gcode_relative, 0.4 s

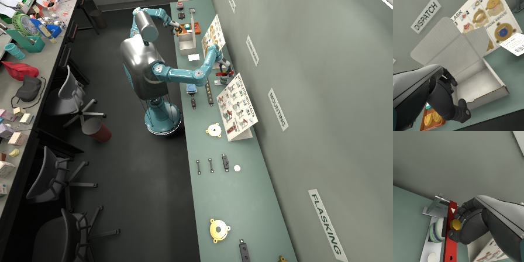R 586 -375 136, -1 0 -100, 65 -76 0, 29, tips 15 25 124, 23 69 125, 6 70 125. L 462 238 172, 1 -1 -100, -99 17 -1, 24, tips 16 -20 106, 16 -74 107, 6 -43 74. Base. Camera -143 -1184 1168, 20 39 -90, 85 -52 -3

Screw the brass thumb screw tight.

T1 G91 G1 X-0.9 Y-0.8 Z-0.4 A0.2 B0.2 C41.6 S31.9
T1 M100 (index) 0.1 0.7 1.0
T2 G91 G1 X0.0 Y0.0 Z0.0 A0.0 B0.0 C0.0 S24.1
